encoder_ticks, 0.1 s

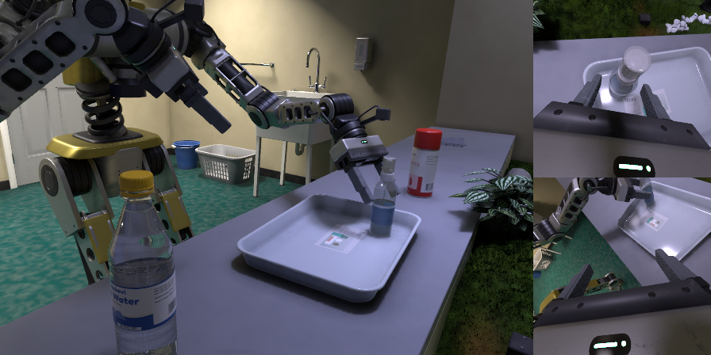R joints 41 42 -20 105 -87 87 -11, 460 -149 254, 15 75 -64, 83 -45 -34, 110. L joints 47 12 -35 65 -151 58 6, 673 112 84, 64 -23 -73, -34 -94 0, 69. Torso joints 385. Camera 890 -602 321, -54 79 -28, 82 58 3
2518,2524,1816,3243,1062,3037,1919,110,2582,2186,1646,2788,326,2703,2122,69,385

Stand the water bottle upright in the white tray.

2466,2593,1858,3262,1034,2999,1928,110,2544,2235,1655,2919,328,2770,2156,69,385
